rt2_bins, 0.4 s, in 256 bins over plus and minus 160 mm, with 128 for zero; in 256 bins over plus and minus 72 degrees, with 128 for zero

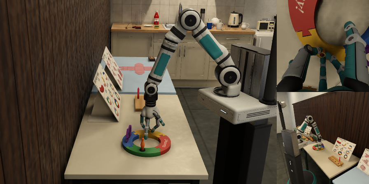R 420 -167 840, -2 -1 -100, 55 -83 0, 13, tips 0 -15 146, 90 -29 145, 8 11 146, -9 13 146, -97 -32 142. Base. Camera 1153 1320 1661, -38 -86 -34, -92 40 2

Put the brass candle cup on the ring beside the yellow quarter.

0 128 128 130 128 128 128 229 129 116 134 128 128 128 134 136 133 121 140 135 130 128 129 128 128 128
